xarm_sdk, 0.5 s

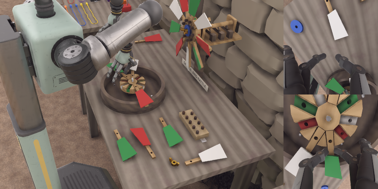R 422 126 81, -8 9 -99, -98 -18 6, 12, tips 0 -14 144, 23 81 144, 0 15 147, -23 81 144. L 522 402 141, -6 5 -100, 78 -63 -8, 24, tips 0 22 145, 23 -101 131, 0 -20 146, -23 -102 129. Base. Camera -196 -1090 1049, 40 66 -63, 86 -51 1
right.set_servo_cartesian([422.5, 126.3, 80.7, 176.4, 6.1, -79.9])
right.set_gripper_position(78)
right.move_thumb(0.0, -14.4, 144.2)
right.move_index(23.0, 81.0, 144.3)
right.move_middle(0.0, 14.8, 146.6)
right.move_ring(-23.0, 81.0, 144.3)
left.set_servo_cartesian([521.8, 402.0, 140.6, -175.5, 0.1, 51.1])
left.set_gripper_position(160)
left.move_thumb(0.0, 21.5, 144.8)
left.move_index(23.0, -101.1, 130.6)
left.move_middle(0.0, -19.9, 146.3)
left.move_ring(-23.0, -102.4, 129.1)
base.move(0.0, 0.0, 0.0)

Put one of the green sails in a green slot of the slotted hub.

right.set_servo_cartesian([422.5, 125.7, 78.9, 176.4, 6.1, -80.0])
right.set_gripper_position(135)
right.move_thumb(0.0, -19.4, 143.2)
right.move_index(23.0, 80.7, 144.4)
right.move_middle(0.0, 19.3, 145.4)
right.move_ring(-23.0, 80.7, 144.4)
left.set_servo_cartesian([521.8, 401.7, 140.7, -175.4, 0.1, 51.1])
left.set_gripper_position(159)
left.move_thumb(0.0, 21.4, 144.9)
left.move_index(23.0, -103.6, 128.2)
left.move_middle(0.0, -19.8, 146.3)
base.move(0.1, 0.0, 0.0)
